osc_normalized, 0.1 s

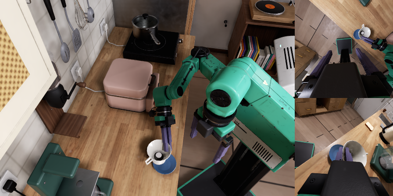R 366 -188 105, 36 72 -59, 91 -13 40, 8. L 390 -24 402, 0 0 -100, 0 -100 0, 80. Camera 684 138 949, -36 -54 -76, -84 55 0

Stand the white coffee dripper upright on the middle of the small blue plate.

[-0.028, 0.026, -0.030, -0.002, 0.005, 0.037, 0.99, 0.000, 0.000, 0.000, 0.000, 0.000, 0.000, -1.00]
